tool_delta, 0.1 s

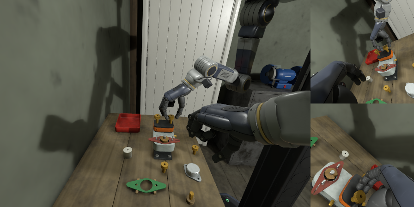R 88 294 566, 0 100 0, -100 0 -8, 28, tips 15 25 125, 24 68 126, 6 69 125, -10 41 66, -21 39 60. L 126 209 277, -17 95 27, 50 31 -81, 55, tips 15 -12 124, 24 -82 125, 6 -82 126, -10 -40 66, -21 -39 60. Base. Camera 430, 2 39 92, 100 -6 0

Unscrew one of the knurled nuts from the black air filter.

R500502500500500553499t500500500i500500500m500499500r500500500l500500500 L500500500500500500501i500500500m500500500r500499500l500500500 B500500500
